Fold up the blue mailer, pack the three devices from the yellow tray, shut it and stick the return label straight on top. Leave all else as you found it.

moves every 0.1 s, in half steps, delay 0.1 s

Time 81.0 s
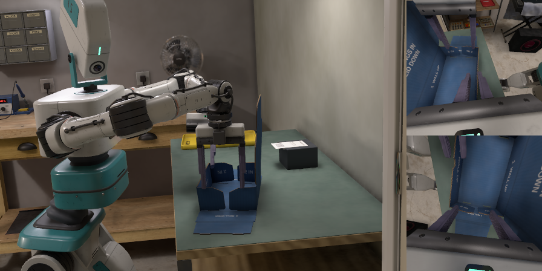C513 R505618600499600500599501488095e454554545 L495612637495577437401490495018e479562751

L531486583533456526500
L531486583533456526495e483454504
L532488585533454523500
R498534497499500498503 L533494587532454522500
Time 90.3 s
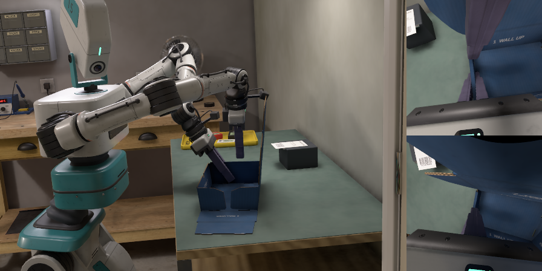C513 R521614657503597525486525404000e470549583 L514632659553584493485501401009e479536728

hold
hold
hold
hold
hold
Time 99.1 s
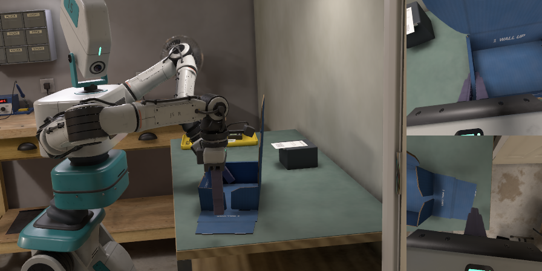C513 R501624559500600501491501400000e433553528 L514633659552585493485501401009e479537728

hold
hold
hold
hold
hold
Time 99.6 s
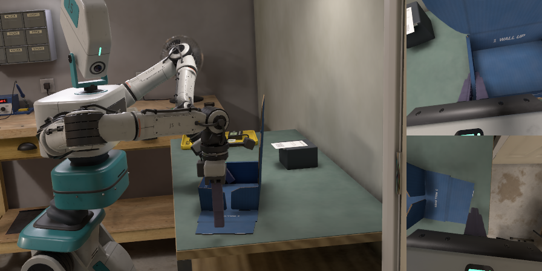C513 R500628557500600500492500400000e432556527 L514633659552585493485501401009e479537728

hold
R501500502
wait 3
R506522498
R509542496500498500500
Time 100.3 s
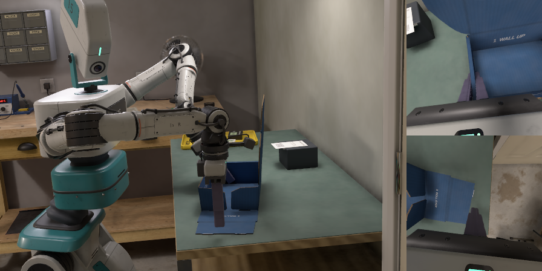C513 R500628557500600500492500400000e432556527 L514633659552585493485501401009e479537728

R508540497
R504526502
R502512510
R503504518498500497500
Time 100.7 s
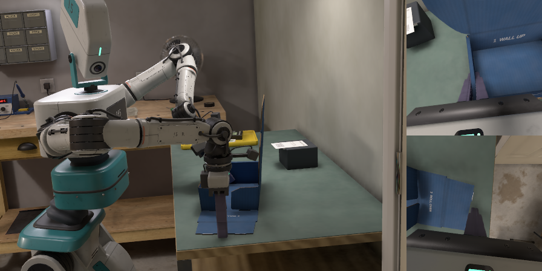C513 R502636557500600500492500400000e434558527 L514633659552585493485501401009e479537728

R501502516499500484500
R501498512500500471500
R501498509499498464500
R501496509502500464500
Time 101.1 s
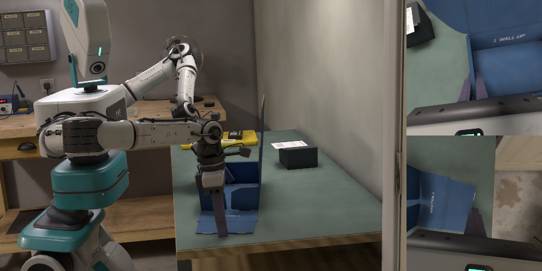C513 R502635558512599498492499400000e429559524 L514633659552585493485501401009e479537728

R500494510514504471500
R501494512524508479500
R501492512528512488500
R501490512531512496500
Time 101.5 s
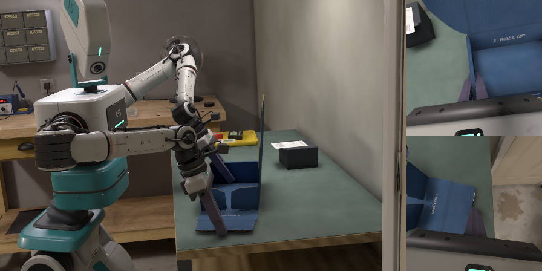C513 R502634559534594503488507401000e415564519 L514633659552585493485501401009e479537729

R501490512535506498500
R501490512538502495500
R502488513538498495500
R501482516538498495500
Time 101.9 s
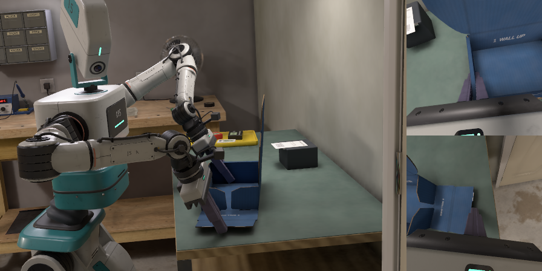C513 R502633560538589524483532407000e407568517 L514633659553585493485501401009e479537729

R503474522537498494500
R504466527530498494500
R504462531517498496500
R505460538502498499500e508486502
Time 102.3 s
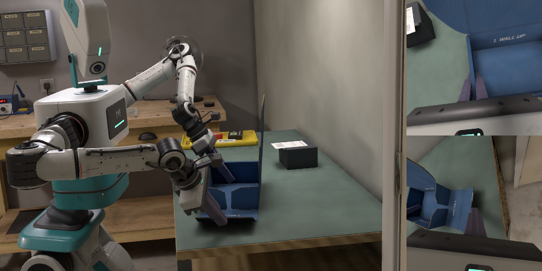C513 R503627563541579546486555417000e402571516 L514633659552585493485501401009e479537729

R505454543493498500500e522476504
R506452547488498501514
R505454550490498502500
R504456551491500504533
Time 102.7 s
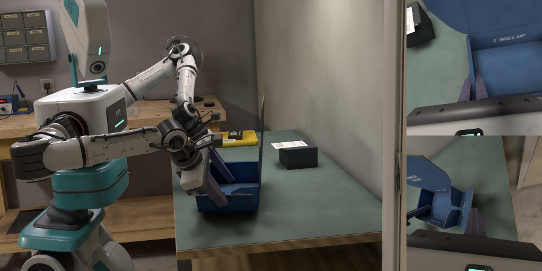C513 R504617572541580543488552415000e406567517 L514633659553585493485501401009e479537728

R504462555492500503500
R505472560492498503534
R504484563491496504500e552462522
R506496564491498504512e551460525
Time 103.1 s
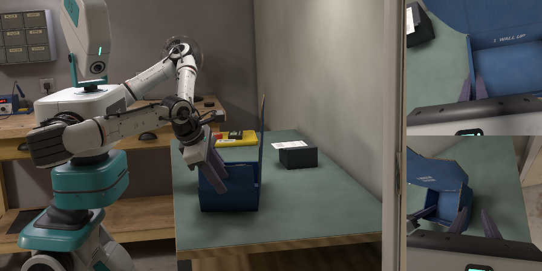C513 R505609584538584538487545412052e416560519 L514633659552585493485501401009e479537728

R505514560493498505500
R503532554495498506500
R502542552497496507500
R501548548496496505494
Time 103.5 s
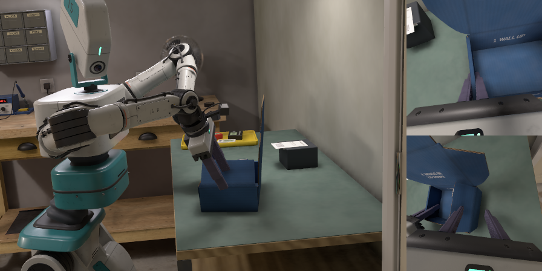C513 R507611597535588533486540409064e427554525 L514633659552585493485501401009e479537728

R502548530493502497500
R500548514488504489489e516490513
R497538502481504486500e516484516
R496524498475504488495
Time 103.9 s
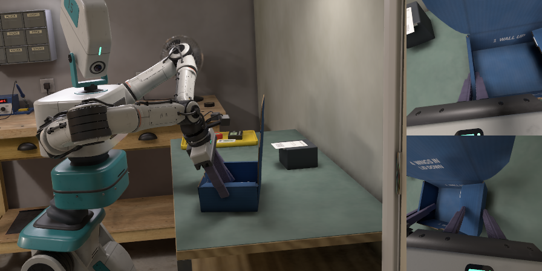C513 R507622604537589527486534407053e434552529 L514633659552585493485501401009e479537728

R499522496472504491500
R499528496473502492496
R500530493473502492500
R500532493473502492495
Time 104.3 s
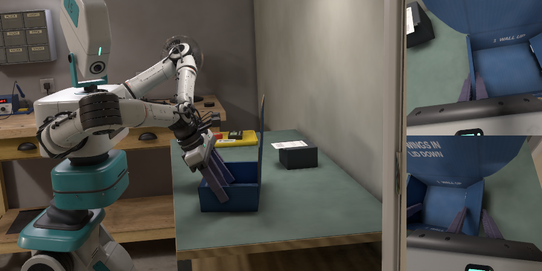C513 R507626604545589508486516402045e440548535 L514633659552585493485501401009e479537728

R499530491472502491500
R499526491473504489500
R500516493485502493500
R500506493496500498481
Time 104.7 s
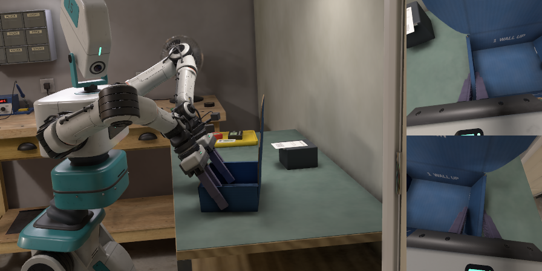C513 R506632602551585489484497401040e450546544 L514633659552585493485501401009e479537728

R499502488e494496495
R500504486497502502490e496494498
R499504484497502502490e495498496
R499502484499502503490
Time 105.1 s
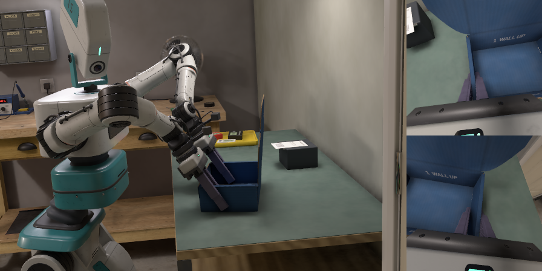C513 R506632601553584491486498401023e448546542 L514633659552585493485501401009e479537728

R499502488497500502491 L501504502
R500502493496500501492
R501502497496502501495
R501502497497500502495
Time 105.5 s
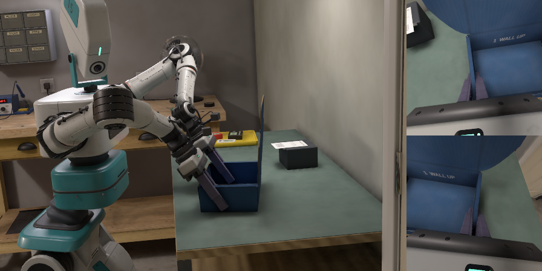C513 R506633599553585492486500401009e446547540 L514633659552585493485501401009e479537728

R502502499498500501500
hold
hold
L501504502502500499517
L501496502
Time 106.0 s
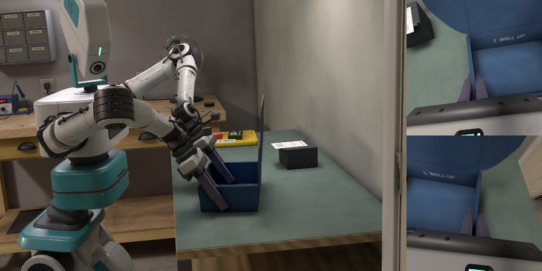C513 R506633599553585492485499401008e446547540 L514633659552585493485501401009e479537728

R501504502 L497460502502498506500
L491418501499498513500
L488400501500500517500e462456529
L490404492500500517489
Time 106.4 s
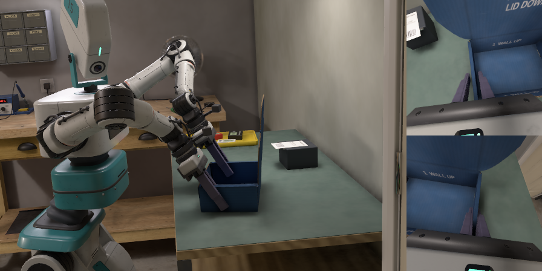C513 R506633599553585492485499401008e446547540 L513624659548587493486500401026e476533731

L498434448495502521500
L510466406489502527481
L515484385487504531500
L516486382487504531493e535532410
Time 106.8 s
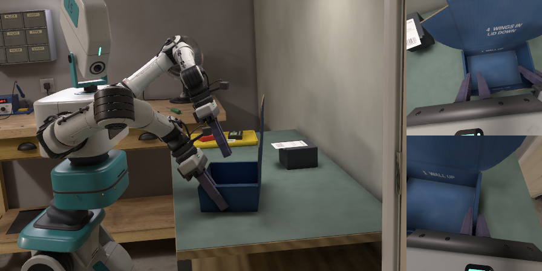C513 R506633599553585491485499401008e446547540 L512609648533594490485494401007e475531727

L511490383488504528500e528532403
L509494382487502524500e521540400
L506502382488502521500e512546394
L505512385489502520500e501550390
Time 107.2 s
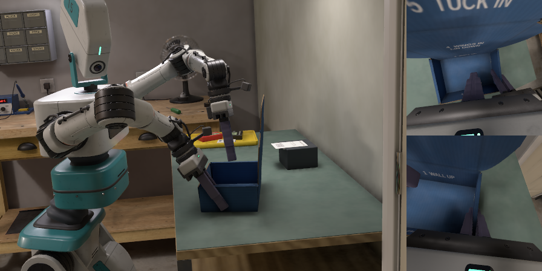C513 R506633599553585491485499401008e447547540 L514606622510598481485483403000e481539706

L504532400491502516500
L504546422492500510500
L504534456496500505500
L505512487
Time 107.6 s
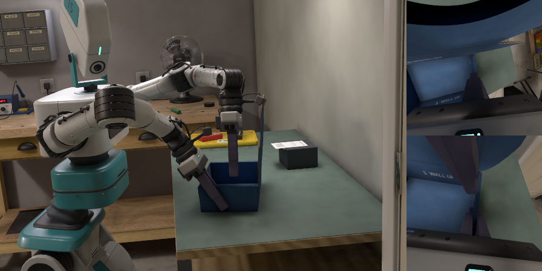C513 R506633599553585491485499401008e447547540 L513612600496597475486475404000e480551683

hold
hold
hold
hold
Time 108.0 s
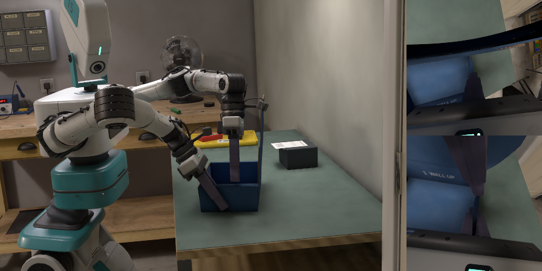C513 R506633599553585492485499401008e446547540 L513614598496597475486475404000e480553681

L503500501
hold
L503500501
hold
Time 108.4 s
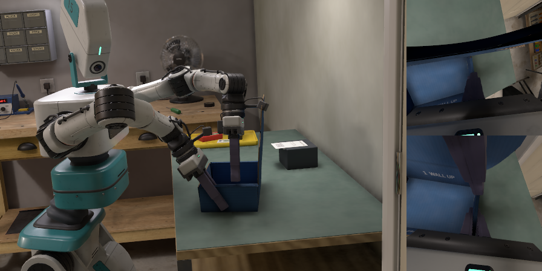C513 R506633599553585492485499401008e446547540 L514614598496597475486475404000e480552681

L500500500
hold
L500508500
L500520500
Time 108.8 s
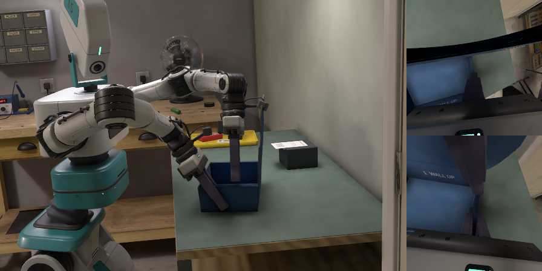C513 R506633599553585491485499401008e446547540 L514614598496597475486475404000e480553681

L500526500
L503524501
L503528501500500500500
L503536501
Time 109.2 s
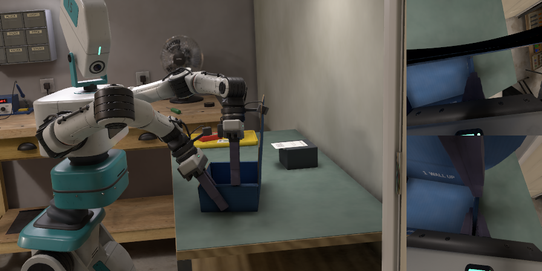C513 R506633599553585491485499401008e447547540 L514616598496596474486474405000e481554682

L503540501
hold
hold
R499502496498500501510
R500502493498500501506
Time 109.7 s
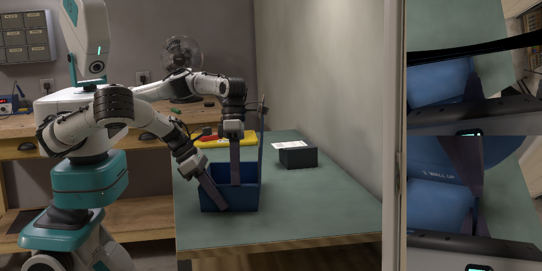C513 R506633599553585491485499401008e447547540 L514616598496596472487472405000e481554683

R499502491
hold
hold
R505500497
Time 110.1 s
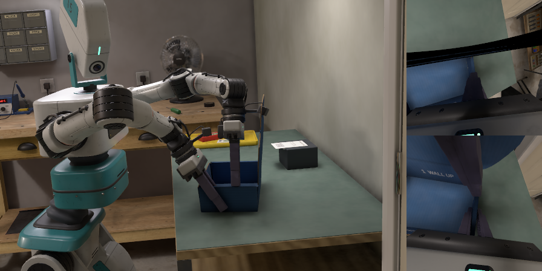C513 R505633599552585491485499401015e446547540 L514617598496596472487472405000e481555683

hold
hold
hold
hold
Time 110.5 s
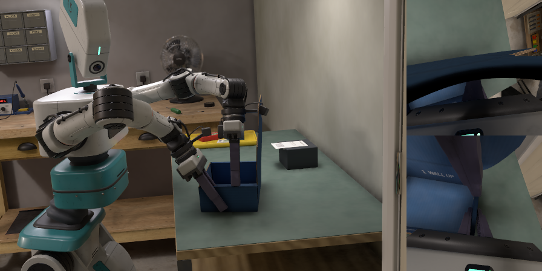C513 R505633599552585491485499401015e446547540 L514617598496596473487472405000e481555683

R504500499500500500511 L503494501
R505500504 L504458509506500498500e487470492
L505446550515500497500
L505462599524500496500
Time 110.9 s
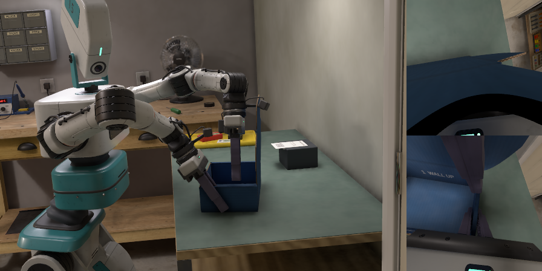C513 R506633599552585491485499401014e446547540 L514612600496597476486476404000e480552682

L509478618529500497500
L508482621529500497500e501462555
L504488621520500498500e504462575
L500494624512500499500e507472598
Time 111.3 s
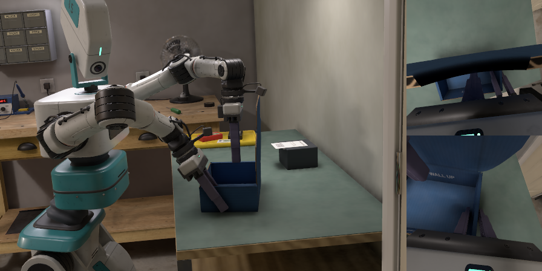C513 R506633599552585491485499401026e446547540 L516606626500600496486496401000e481543693

L498500623506500501500e503482610
R500494500 L497504622e495488613
R494458502501500504500 L495506620503498501500
R488420504503500508500e468458493 L497504622503494501510
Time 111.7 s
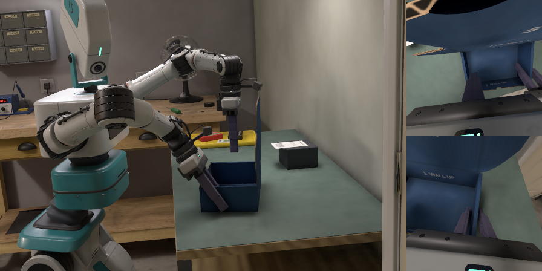C513 R506631599552585491486499401026e446547540 L517607653501600499486500401000e481538717

R486404500503500508500e461454493 L499502622503484498508
R486406497501494509500 L501502621505474497514
R494428480502468506500 L505502616507468495500
R502450460501442502500 L506502610507466495515e461500571
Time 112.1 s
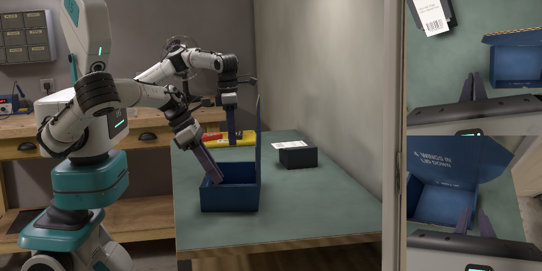C513 R503610599547588496491500400026e438538538 L517607680503600502501502400007e476538740

R504462449502430499500 L505502606507466495500e459500564
R505462451502428499500 L505502606505468494500
R506462452499428498503 L506502608507468493507
R506464452499426498500 L506502608508466494500
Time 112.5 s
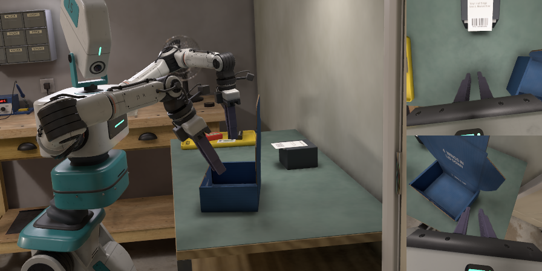C513 R503601588543588521542502409026e421549524 L519607704507600507527504404028e467540756

R505462451501424497500 L506502610507466495507e460514547
R505458448501420497500 L508502616505464494500e457514547
R504456446499418498500 L505502620507464493507e457520544
R504458446499418498500 L505502620507464493500e461522539
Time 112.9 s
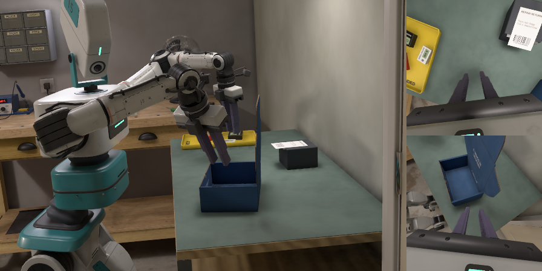C513 R504592577525587543586501448029e419554522 L521608730509599513552506415042e458543768

R504464456501430497500 L505502620507464493508e465524534
R502482479501462497500e536498517 L508502621507462493500e469522529
R501496494 L507502622508462494507e474522523
L505500620508464494500e480530521
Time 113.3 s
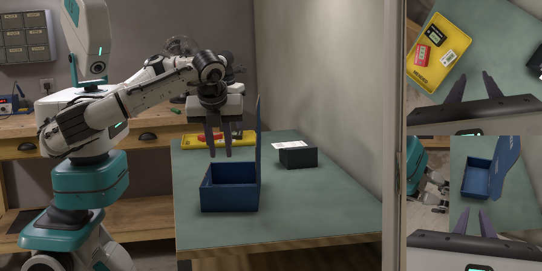C513 R504586569507586551599500486029e429552526 L523608757510598520574506433057e450549776

R500500500 L507502619507464493507
L507504622507462493500
L507502622507462493507
L507500619507464493500
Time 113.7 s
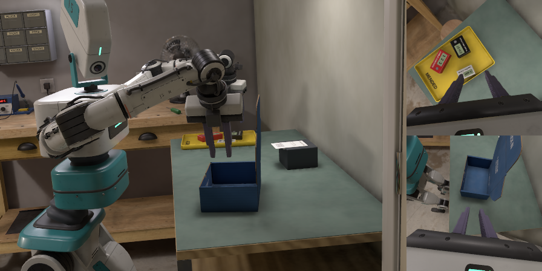C513 R504586569507586550599500486029e429552526 L524609784507596526590505458071e446555780

L508500621509464492507
L508500621509464492500
L508500599507470493500
L506500551505484497500
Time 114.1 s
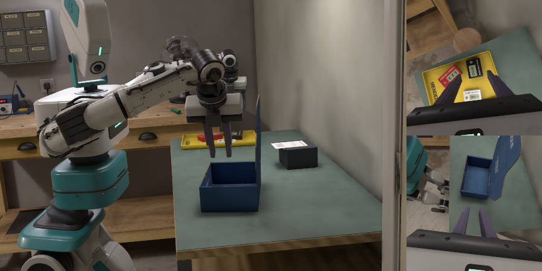C513 R504586569507586550599500486029e429552526 L526609810504595532599501485078e448556780

hold
L503498498
hold
hold
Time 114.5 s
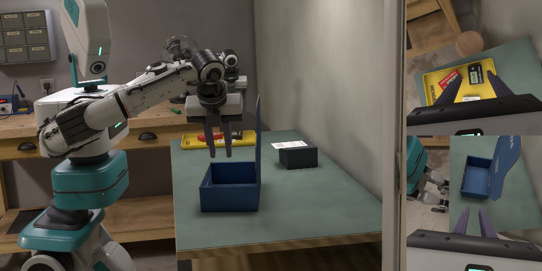C513 R504586569507586550599500486029e429552526 L526609814504594534599500489078e451556778

hold
hold
L501500497
hold
hold
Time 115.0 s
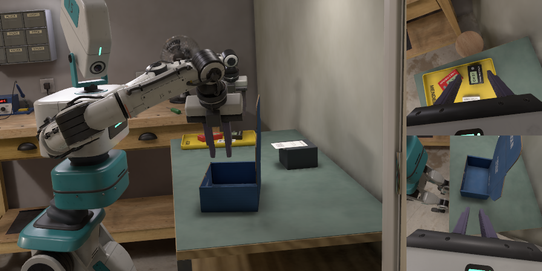C513 R504586569507586550599500486029e429552526 L526609814504594534599500488078e450556779

hold
L504534502
L505568504500502500500
L504582502
L503576501
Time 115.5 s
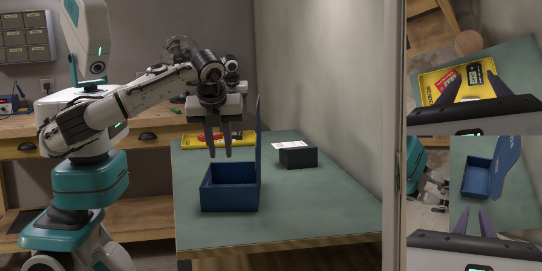C513 R504586569507586550599500486029e429552526 L527617814504594534599500488078e451559779

L502554499
L500536500
L500528500
L500524500
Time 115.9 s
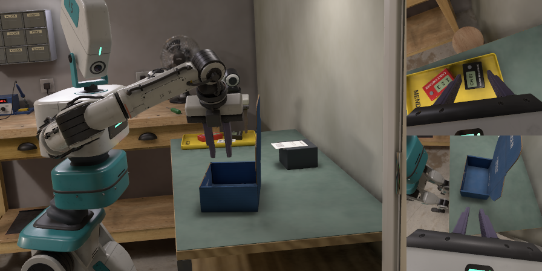C513 R504586569507586550599500486029e429552526 L527629814504594534599500488078e450563780

L500514500
L500504500
hold
L500500500500500500496
hold
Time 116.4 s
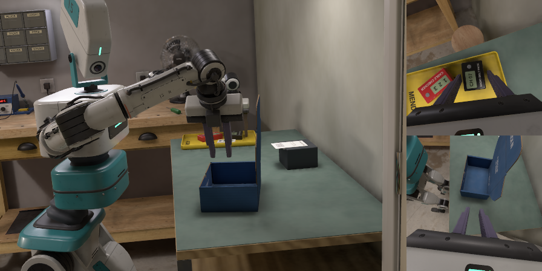C513 R504586569507586550599500486029e429552526 L527633814504594534599500488078e450564780

hold
L500500500500500500496
hold
L500500500500500500496
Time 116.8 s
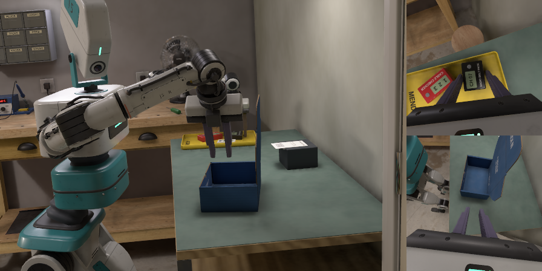C513 R504586569507586550599500486029e429552526 L527633814504594534599500488070e450564780

hold
L500500500500500500496
hold
L500500500500500500496
